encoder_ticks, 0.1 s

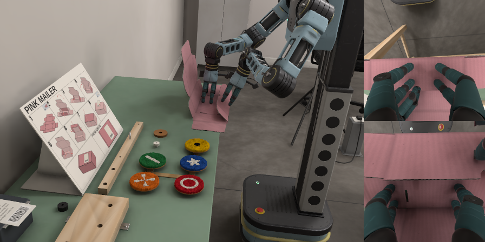R joints 37 12 -62 82 36 -90 -32, 437 -29 775, 3 0 -100, 4 100 0, 112, tips 19 -64 131, 19 65 131, -19 65 130, -19 -64 131. L joints 25 34 -73 122 13 -88 -19, 346 63 805, 37 -4 -93, 9 100 0, 40, tips 19 28 131, 19 -28 131, -19 -28 131, -19 27 130. Torso joints 735. Base. Camera 358 1616 1432, 11 -89 -44, -99 -14 3
2467,2185,1340,2977,2456,1023,1682,112,19,-64,131,19,65,131,-19,65,130,-19,-64,131,2329,2430,1216,3433,2192,1048,1831,40,19,28,131,19,-28,131,-19,-28,131,-19,27,130,735,0,0,2048

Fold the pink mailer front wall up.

2463,2180,1332,2960,2448,1035,1681,98,18,-60,132,19,59,134,-19,64,130,-19,-63,132,2336,2418,1228,3415,2213,1038,1828,40,19,28,131,19,-28,131,-19,-28,131,-19,31,132,734,0,0,2048
